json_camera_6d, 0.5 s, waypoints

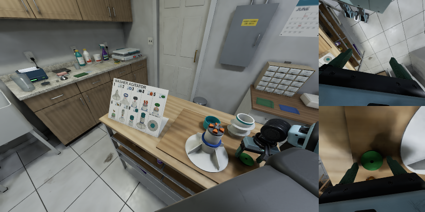R 442 257 530, 0 79 61, -95 -19 25, 82. L -331 101 95, 0 80 60, -96 18 -23, 110. Base. Head -17 37. Camera 563, 0 -80 -60
{"right": {"position": [0.442, 0.257, 0.530], "rotation": [-0.318, 0.576, -0.753, -0.948, -0.191, 0.254], "gripper": 0.082}, "left": {"position": [-0.331, 0.101, 0.095], "rotation": [0.296, 0.576, -0.762, -0.955, 0.182, -0.234], "gripper": 0.110}, "base": [0.000, 0.000, 0.000], "head": [-0.301, 0.649]}

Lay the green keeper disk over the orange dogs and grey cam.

{"right": {"position": [0.442, 0.266, 0.539], "rotation": [-0.318, 0.577, -0.752, -0.948, -0.191, 0.254], "gripper": 0.082}, "left": {"position": [-0.331, 0.101, 0.095], "rotation": [0.296, 0.576, -0.762, -0.955, 0.182, -0.234], "gripper": 0.110}, "base": [0.000, 0.000, 0.000], "head": [-0.300, 0.649]}
